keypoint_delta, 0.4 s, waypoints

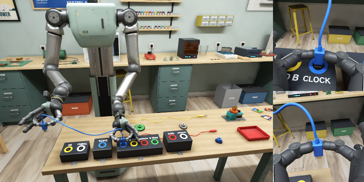R -400 416 536, 5 20 -98, -100 -1 -5, 11, tips 0 -17 128, 23 78 145, 0 12 131, -23 77 146. L -65 551 592, 20 19 -96, -98 6 -19, 11, tips 0 17 128, 23 -77 145, 0 -12 131, -23 -78 145. Base. Camera 631, 0 43 91, 100 0 0

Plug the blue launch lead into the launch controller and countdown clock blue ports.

R500500500490500499512500500t500509495i500500500m500485491r500500500 L501504502511500502490501498t500481487i500500500m500529477r500500500
